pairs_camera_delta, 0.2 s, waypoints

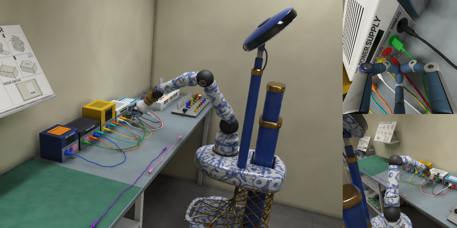R -250 22 2084, -68 62 40, 68 73 3, 4, tips 0 -10 131, 9 4 133, -9 4 133. Base. Camera 1573, 8 -94 -33

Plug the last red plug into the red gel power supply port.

position x=-2 y=+0 z=+1 rotation rx=+2.0 ry=-1.1 rz=+6.7 grip=-4 thumb thumb_x=+0 thumb_y=+0 thumb_z=-1 index index_x=-5 index_y=-2 index_z=-3 middle middle_x=+4 middle_y=-1 middle_z=-3 | base forward=+0 left=+0 turn_left=+0.0
